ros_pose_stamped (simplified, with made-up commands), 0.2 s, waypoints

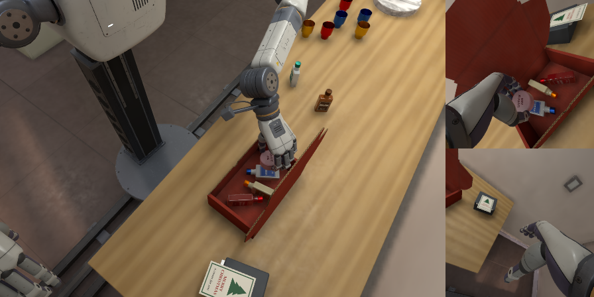R 409 -474 313, 0 0 -100, 100 0 0, 96, tips 15 -12 123, 21 106 124, 4 106 125, -13 107 122, -28 104 102. L 554 45 113, 0 1 -100, -95 30 0, 46, tips 15 -16 124, 21 -76 125, 4 -77 125, -12 -69 122, -28 -71 109. Base. Camera 705 -334 823, -33 39 -86, 76 65 0
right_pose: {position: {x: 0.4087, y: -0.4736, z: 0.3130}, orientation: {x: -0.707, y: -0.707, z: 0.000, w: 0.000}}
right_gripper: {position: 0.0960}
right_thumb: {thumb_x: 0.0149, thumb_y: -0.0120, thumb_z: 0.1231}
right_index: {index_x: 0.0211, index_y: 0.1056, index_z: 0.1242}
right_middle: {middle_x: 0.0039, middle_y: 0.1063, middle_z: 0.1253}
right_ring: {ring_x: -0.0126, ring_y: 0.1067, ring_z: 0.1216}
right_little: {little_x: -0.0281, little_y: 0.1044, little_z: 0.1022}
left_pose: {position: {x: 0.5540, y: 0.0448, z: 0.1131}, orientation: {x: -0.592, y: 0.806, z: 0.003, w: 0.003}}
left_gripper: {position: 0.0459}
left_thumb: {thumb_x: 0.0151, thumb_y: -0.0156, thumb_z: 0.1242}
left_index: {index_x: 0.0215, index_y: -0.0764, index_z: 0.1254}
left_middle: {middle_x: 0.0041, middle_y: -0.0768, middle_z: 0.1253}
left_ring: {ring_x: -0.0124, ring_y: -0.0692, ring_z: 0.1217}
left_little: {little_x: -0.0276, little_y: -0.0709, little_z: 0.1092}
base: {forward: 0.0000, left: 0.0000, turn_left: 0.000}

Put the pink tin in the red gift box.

right_pose: {position: {x: 0.4084, y: -0.4730, z: 0.3134}, orientation: {x: -0.707, y: -0.707, z: 0.000, w: 0.000}}
left_pose: {position: {x: 0.5538, y: 0.0461, z: 0.1134}, orientation: {x: -0.593, y: 0.805, z: 0.001, w: 0.002}}
left_gripper: {position: 0.0314}
left_thumb: {thumb_x: 0.0179, thumb_y: -0.0469, thumb_z: 0.1161}
left_index: {index_x: 0.0204, index_y: -0.0554, index_z: 0.1204}
left_middle: {middle_x: 0.0041, middle_y: -0.0661, middle_z: 0.1220}
left_ring: {ring_x: -0.0125, ring_y: -0.0691, ring_z: 0.1217}
left_little: {little_x: -0.0276, little_y: -0.0711, little_z: 0.1092}
base: {forward: 0.0000, left: -0.0001, turn_left: 0.000}
